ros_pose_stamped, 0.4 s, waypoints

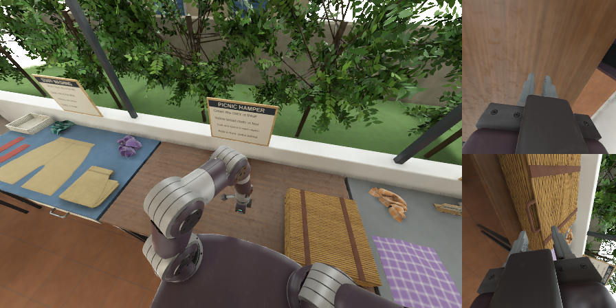R 115 -407 177, 77 1 -64, 64 2 77, 50. L 348 52 150, 0 0 -100, -100 -2 0, 20. Base. Head 15 48. Camera 16 18 958, 65 17 -74, 26 -97 0
right_pose: {position: {x: 0.1150, y: -0.4068, z: 0.1767}, orientation: {x: 0.632, y: 0.648, z: 0.300, w: 0.302}}
right_gripper: {position: 0.0501}
left_pose: {position: {x: 0.3480, y: 0.0519, z: 0.1499}, orientation: {x: -0.714, y: 0.700, z: -0.002, w: 0.001}}
left_gripper: {position: 0.0203}
base: {forward: 0.0000, left: 0.0000, turn_left: 0.000}
head: {pan: 0.262, tilt: 0.839}

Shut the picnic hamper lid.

right_pose: {position: {x: 0.1150, y: -0.4080, z: 0.1857}, orientation: {x: 0.632, y: 0.648, z: 0.300, w: 0.302}}
right_gripper: {position: 0.0721}
left_pose: {position: {x: 0.3446, y: 0.0561, z: 0.1555}, orientation: {x: -0.714, y: 0.700, z: -0.001, w: 0.000}}
left_gripper: {position: 0.0573}
